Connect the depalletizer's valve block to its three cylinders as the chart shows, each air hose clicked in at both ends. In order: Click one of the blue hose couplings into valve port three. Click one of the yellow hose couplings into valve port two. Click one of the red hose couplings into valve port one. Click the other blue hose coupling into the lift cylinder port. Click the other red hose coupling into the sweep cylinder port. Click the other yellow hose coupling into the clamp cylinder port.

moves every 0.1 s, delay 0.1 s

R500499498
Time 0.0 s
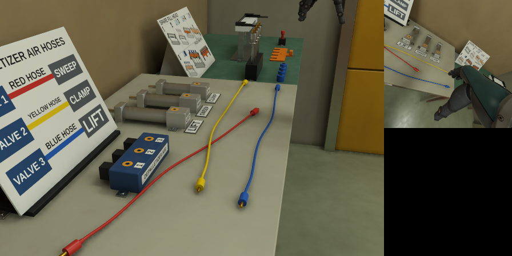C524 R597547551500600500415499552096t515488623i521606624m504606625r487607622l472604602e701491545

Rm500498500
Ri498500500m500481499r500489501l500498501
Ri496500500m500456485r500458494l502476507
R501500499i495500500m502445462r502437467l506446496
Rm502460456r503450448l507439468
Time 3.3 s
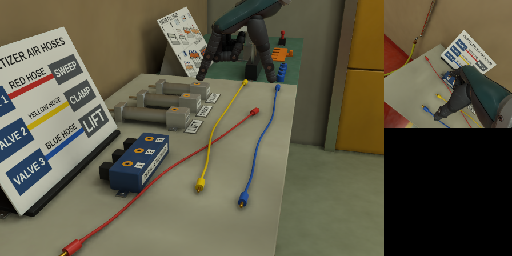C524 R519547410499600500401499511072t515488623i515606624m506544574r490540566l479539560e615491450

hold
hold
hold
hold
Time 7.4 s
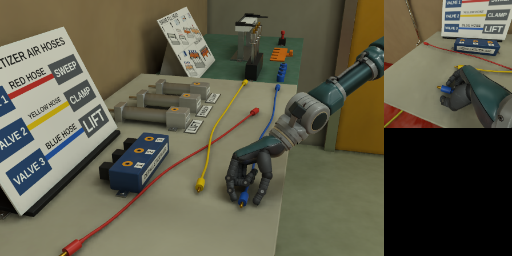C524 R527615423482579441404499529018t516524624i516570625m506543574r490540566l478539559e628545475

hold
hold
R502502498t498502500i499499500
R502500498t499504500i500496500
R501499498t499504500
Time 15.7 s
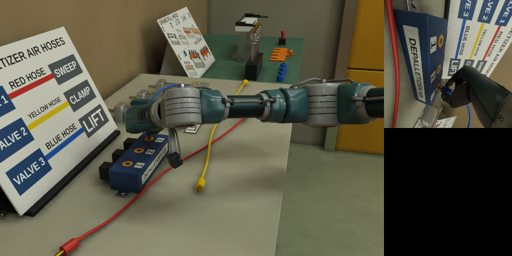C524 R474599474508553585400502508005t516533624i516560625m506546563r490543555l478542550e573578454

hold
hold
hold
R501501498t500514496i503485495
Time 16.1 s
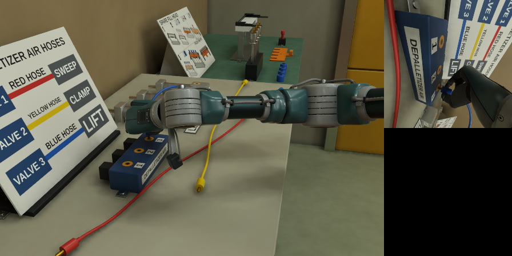C524 R474599474508553585400502508005t516533624i516560625m506546563r490543555l478542550e573578454

R501503497i503485494
R501505498t500516495i503483494
R502507499t501519493i503480491
R502509500t502522491i504476489
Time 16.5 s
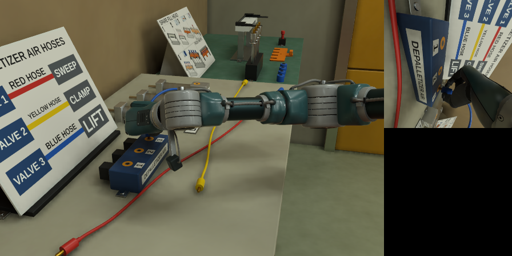C524 R474600473507553585400501508005t514533624i515560625m506546563r490543555l478542550e573579454

R503510500t504525490i505473488
R503510500t505528488i506470486
R504511500t506530486i507467483
R504513500
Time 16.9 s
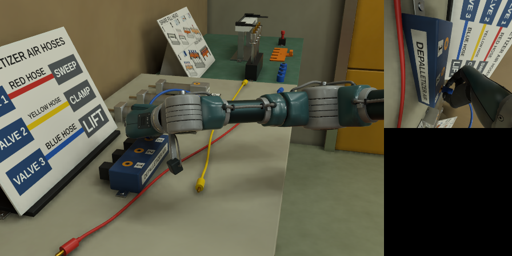C524 R474601473507552585400501508004t513535623i515561625m506546563r490543555l478542550e573580454

R504514501
R504514501t507530486i507467483
R504515501
hold
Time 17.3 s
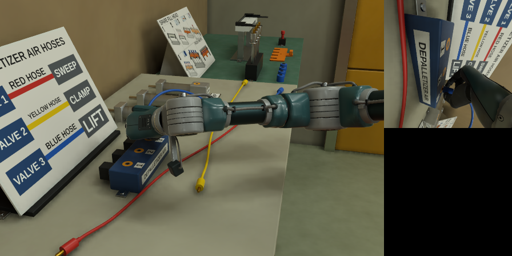C524 R474602473506552585400500507003t510536623i515561625m506546563r490543555l478542550e574580454

hold
R503509501
R502505501
R502504501
hold
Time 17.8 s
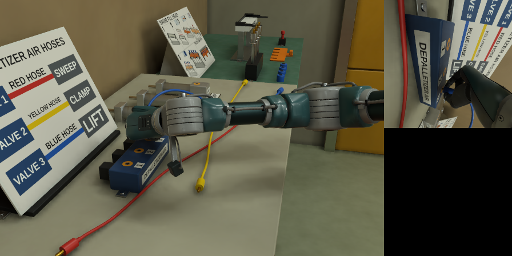C524 R474602473507552585400501508003t511535623i515561625m506546563r490543555l478542550e573580454

hold
R502504500t504516495i503482494
R502503500t499500500i500499500
R502502501t500499500i500501500
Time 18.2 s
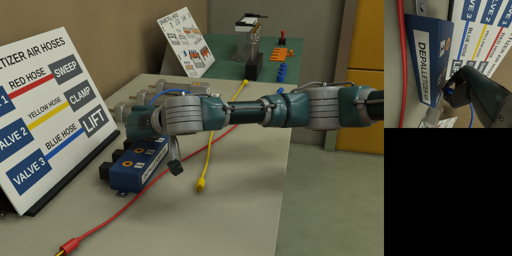C524 R474602473507553585400501508005t510534623i515562626m506546563r490543555l478542550e573580454

R502501501t501499500i500501500
R502498500t501499500i500501500
R502495499t501498500i500502500
R502489499500500500500t502491500i500507499m500498503r500498504l501498502
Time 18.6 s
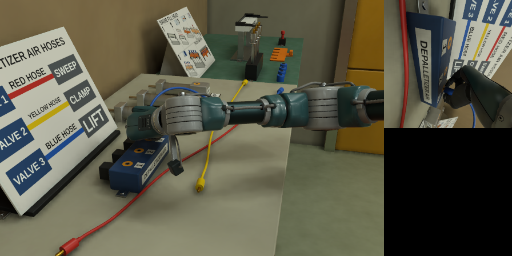C524 R474602474508553585400502508008t511532623i515565626m506546563r490543555l478542550e574580454

R502482498t503492500i500507499m500499503r500499503l501498505
R503480498t503494501i500504500m500500505r500498507
R504483498m500500506r500499504l499501504
R508490498t502499501m500500506l500499504
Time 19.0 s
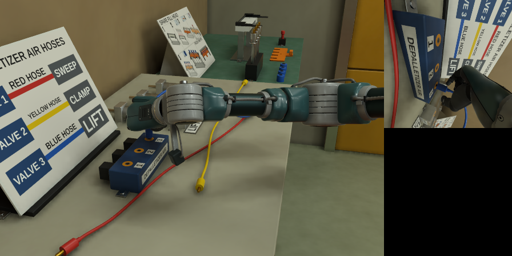C524 R475595474508553585400502508019t514524624i515571625m506544568r490541562l478540555e574578455

R511496498r500500502l500499504
R510502499m500500502l501499503
R506505499m500500502r500500502
R503509499r500500502
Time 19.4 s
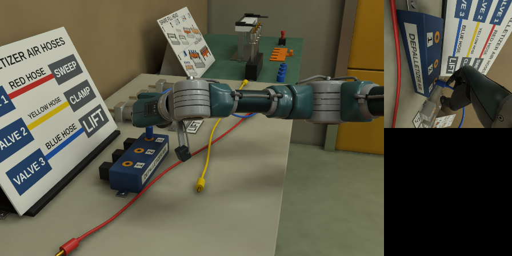C524 R478595473507553585400502508020t515523625i515573626m507544572r490541564l479539559e576578457

R502511499i500497500
R502512499i501496500m500500501
R502515499i502494499r500500501
R501516500
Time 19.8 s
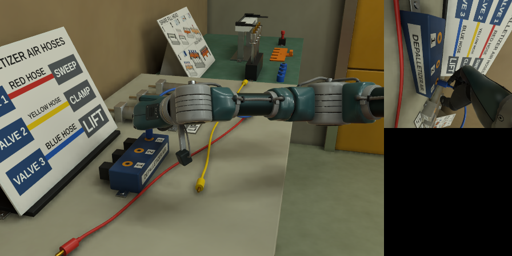C524 R478596473506552585400500508021t515523625i514575626m507544574r490541566l479539560e577579457

R501517499i502491499
R501513499i502491499
R502514499i503490499
R501514499
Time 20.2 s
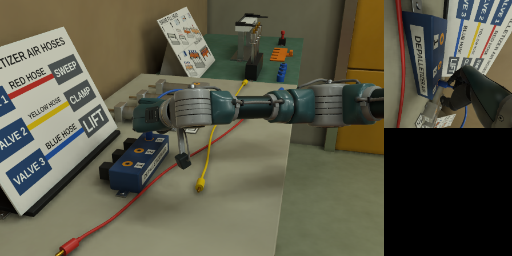C524 R478597473506552585400499508020t515523625i514574625m507544574r490540566l479539560e576579456

R501513499i503489499
R502510499i503489499
R503506500i503489499
R504506500
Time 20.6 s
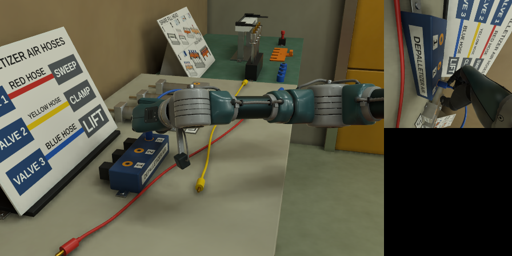C524 R477597473506552585400499508019t515523625i514572625m507544574r490540566l479539560e576579456

Ri503489499
hold
hold
R500499494
R497491487i504489498e490494495
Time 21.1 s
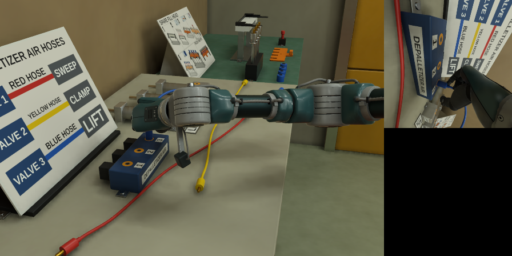C524 R477597473507552585400500508019t515523625i514572626m507544574r490540566l479539560e576579456

R497485475
R501481466498500500500
R511481466493500501500i498505501
R522482472488501501500i497509501
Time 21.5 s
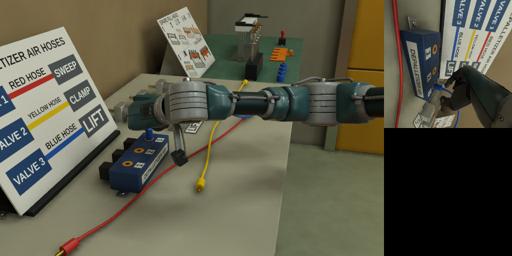C524 R477591462507555583400501508014t515523625i518561624m507544574r490540566l479539560e572577454

R528484478484501501500
R529486482482502502500
R524490486481502502500
R519494489481502502500
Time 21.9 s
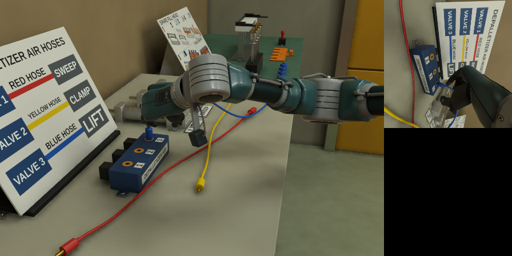C524 R488586453506573568400500509018t515524625i515570625m507544574r490540566l479539560e577577457

R513498492481502502500
R510500495481501502500
R509502496481501502500e513500508
R509502496481501502500
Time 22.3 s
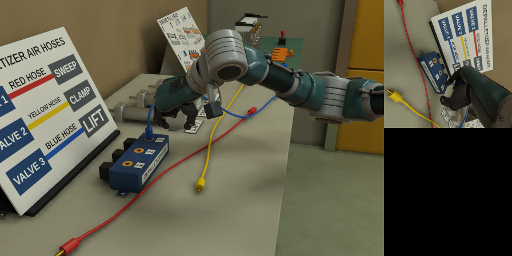C524 R493586449504589546400500510018t515524625i515570625m507544574r490540566l479539560e582578460

R509502496481502502500
R508503496481502503500
R508503496481501503500
R509503495482501502500
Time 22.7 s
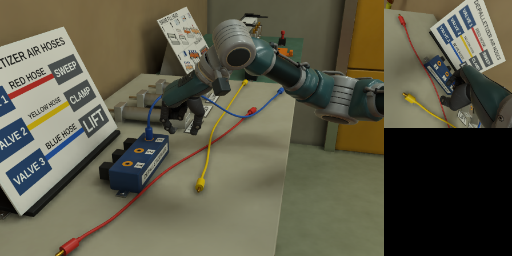C524 R496588447501598520401499512018t515524625i515570625m507544574r490540566l479539560e588579463

R509503496482501502500
R508504496481501502500
R509503496481501503500
R509503496481502503500
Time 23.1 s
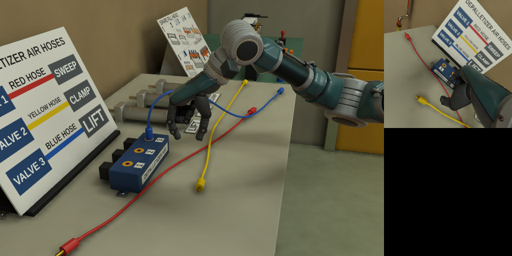C524 R499589445498600492401499513018t515524625i515570625m507544574r490540566l479539560e595582465

R509504496481502502500
R508505496482501502500
R508504495482501502500
R509505495481501502500
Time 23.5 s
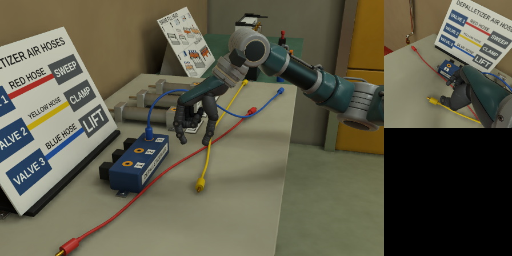C524 R502591442494594466401499516018t515524625i515570625m507544574r490540566l479539560e603585466

R509511497482501503500
R509519499483501503500
R509528502487501502500
R508532504492501501500
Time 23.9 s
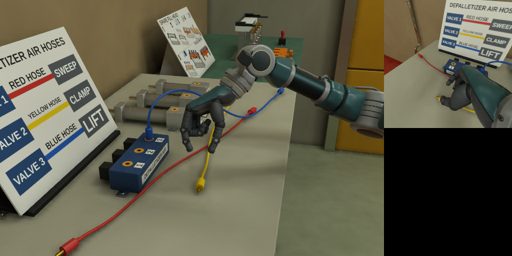C524 R506597441490582443401499517018t515524625i515570625m507544574r490540566l479539560e612592464

R506528504
R503521503499500500500
R502512501
hold
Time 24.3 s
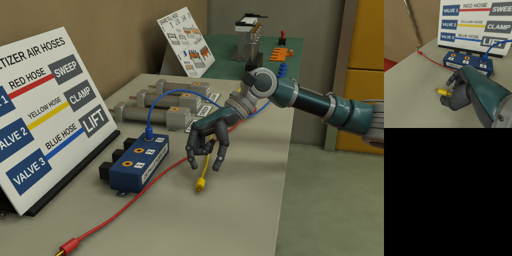C524 R507607443489579439402500518018t515524625i515570625m507544574r490540566l479539560e615596462

hold
hold
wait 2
R500498500
hold
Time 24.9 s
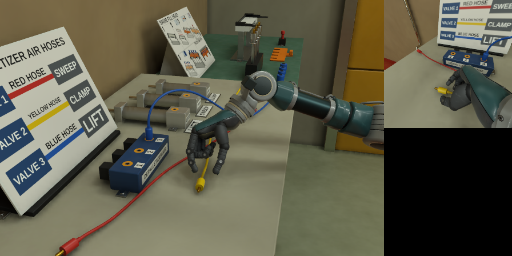C524 R507608443489579439402500517018t515524625i515570625m507544574r490540566l479539560e615596462

hold
hold
R498505495
R496510492
R496513492500499500500
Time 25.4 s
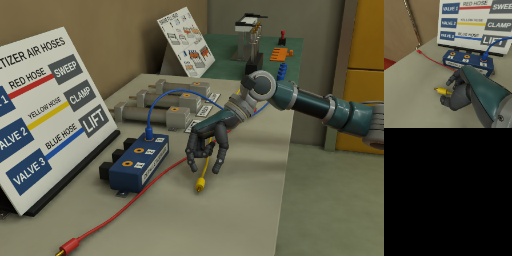C524 R506610441489579439402500517018t515524625i515570625m507544574r490540566l479539560e614597462

R498512493
R500511494
R501510495
R501506497
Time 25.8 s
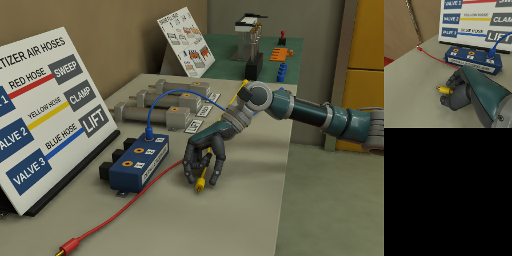C524 R505614440490579439401500517018t515524625i515570625m507544574r490540566l479539560e614600460

hold
Rt499499500
Ri500501501
Rt499504500i500499501
R501501498t499505500i500496500
R501500498t499505500i500495500
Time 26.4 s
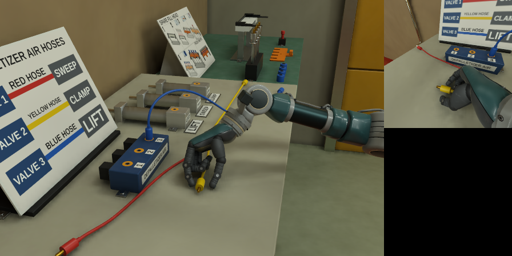C524 R505615439489579439401499517017t516525625i516569626m507544574r490540566l479539560e614600460

Rt499505500i500494500
Rt499505500i500495500
R501500499t499505500i500494500
Rt499505500i500494500
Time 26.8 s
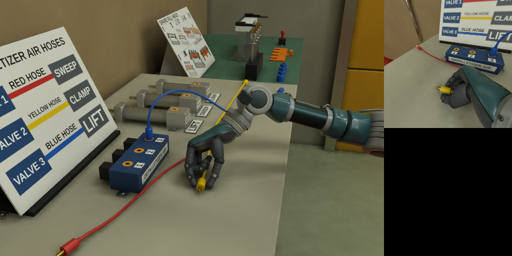C524 R505615439490579439401500517008t516531625i516563626m507544574r490540566l479539560e614600460

Rt499503500i500498500
R501500499t500511496i501489496m500499499r500500499l500500499
Rt502522492i504478491m500500497r500500497l500500497
Rt502525489i505475488l501500497
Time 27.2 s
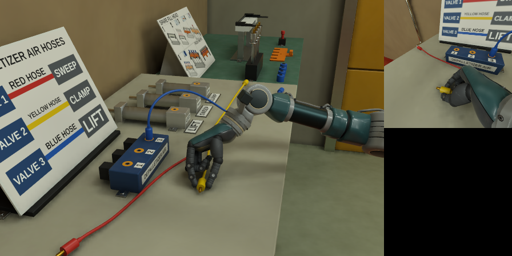C524 R505615439490579439401500517005t516533625i515561626m507544574r490540565l479539559e614600460

R501497499t501517494i503483494m500500497r500500497
R501494499t500512496i501487496m500500497r500500497l501501498
R501490499m500500497l500500498
R501488499i502487495m500500497r500500497l500500498
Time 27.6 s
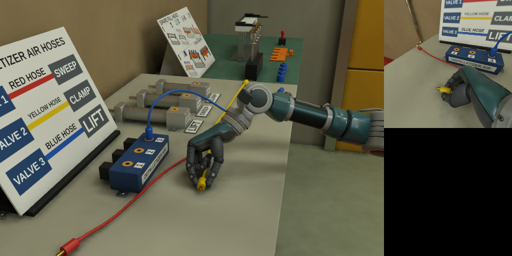C524 R505614439490579439401500517004t516533624i515561626m507544569r490540561l479540556e614599461

R500487499t501513496m500500497r500500497l500500498
R500488499
R501492499m500500497r499501497l500501498
hold
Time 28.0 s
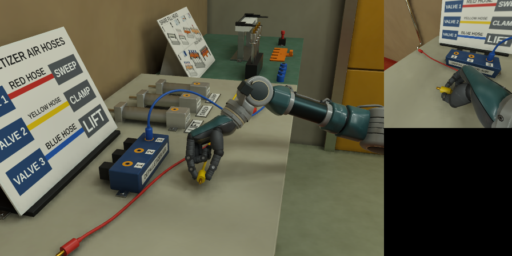C524 R505609439490579439401500517005t516533624i516560625m507544566r491540559l479540553e613597461

Rm500500497l500501498
hold
Rm500501499r500502499l500501499
hold
R500498499501500500500
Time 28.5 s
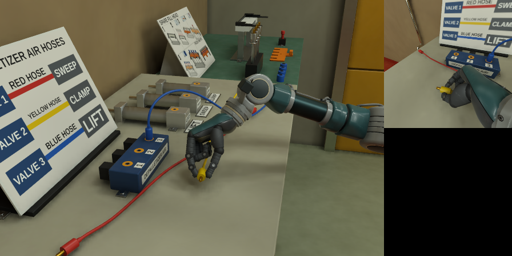C524 R505609439490579439401500517005t516533624i516560625m507545563r490543556l478542551e613597462

R497496499506500499500
R494493500511500499500
R492490501516499499500
R491489502518499498500
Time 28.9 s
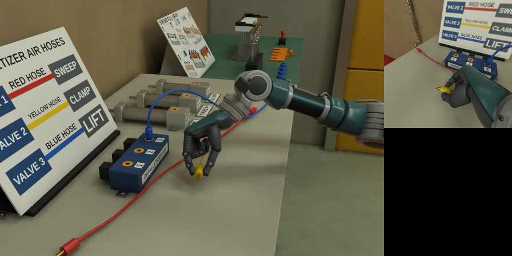C524 R503607440491587451401499516005t516533624i516560625m507545563r490543556l478542551e609594463

R490488502519499498500
R490489501520499498500
R490489501520499498500
R490489501519499498500
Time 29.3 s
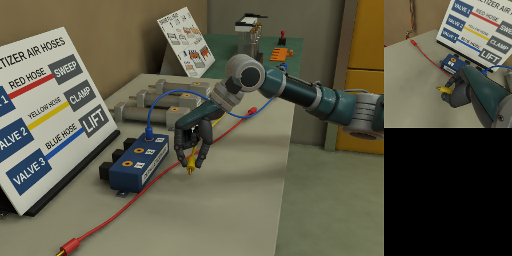C524 R499603442495597477401498515005t516533624i516560625m507545563r490543556l478542551e600589464

R490490501519499498500
R491490501520499498500
R490490501520499498500
R490490501520499498500
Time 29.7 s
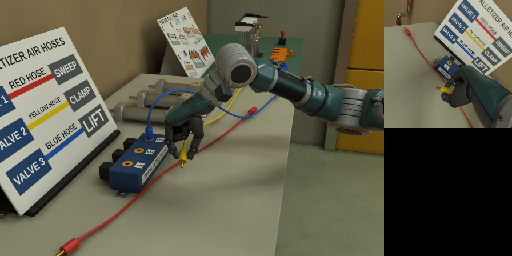C524 R494599445499600505401498513005t516533624i516560625m507545563r490543556l478542551e591585462

R490490501519499498500
R490490501519499498500
R490491501520499498500
R490492501520499498500
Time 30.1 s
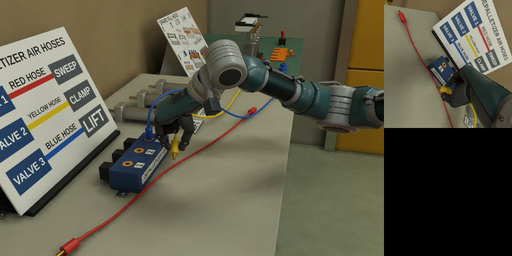C524 R490595447502594533401498511005t516533624i516560625m507545563r490543556l478542551e582583459

R490492502519499499500
R489492503519499499500
R485494504520499498500
R482498506520499498500
